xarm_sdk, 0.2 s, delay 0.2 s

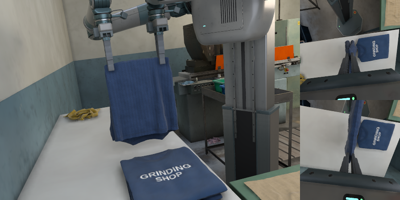R 454 -306 1210, -1 0 -100, 50 86 0, 9. L 271 -198 1209, 0 0 -100, 50 87 0, 8. Base. Camera 995 498 1287, -66 -72 -23, -72 69 -11
right.set_servo_cartesian([454.0, -305.8, 1210.3, -179.9, -0.4, 149.8])
right.set_gripper_position(59)
left.set_servo_cartesian([270.9, -197.9, 1209.4, -179.9, -0.2, 150.0])
left.set_gripper_position(53)
base.move(0.0, 0.0, 0.0)

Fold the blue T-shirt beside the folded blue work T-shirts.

right.set_servo_cartesian([454.0, -305.8, 1210.5, -179.9, -0.4, 149.8])
right.set_gripper_position(50)
left.set_servo_cartesian([270.8, -198.0, 1209.6, -179.9, -0.1, 150.0])
left.set_gripper_position(24)
